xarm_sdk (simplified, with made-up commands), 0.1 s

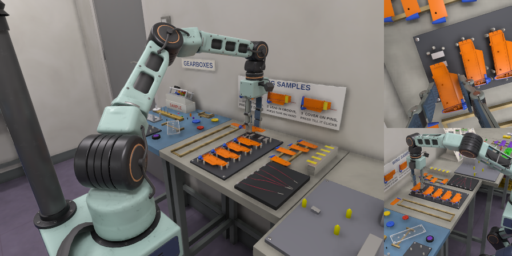R 632 97 55, 0 0 -100, -100 4 0, 42. Base. Camera -116 -423 423, 59 71 -38, 75 -66 -7
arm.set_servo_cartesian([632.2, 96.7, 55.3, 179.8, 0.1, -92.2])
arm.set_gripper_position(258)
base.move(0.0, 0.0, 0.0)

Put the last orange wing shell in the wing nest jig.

arm.set_servo_cartesian([631.3, 75.6, 48.7, 179.8, -0.1, -92.9])
arm.set_gripper_position(246)
base.move(-0.2, 0.2, 0.0)
